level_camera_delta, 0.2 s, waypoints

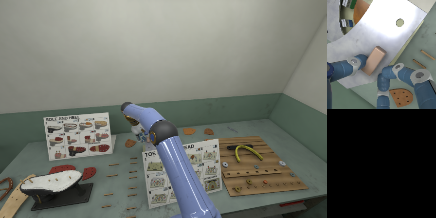R -114 625 587, 29 96 4, -94 30 -16, 17, tips 0 -30 145, 2 8 142, -7 8 141. Base. Camera 807, 0 56 83, 100 0 0

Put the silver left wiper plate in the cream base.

R489536509501498498501t500533483i474478472m525482476
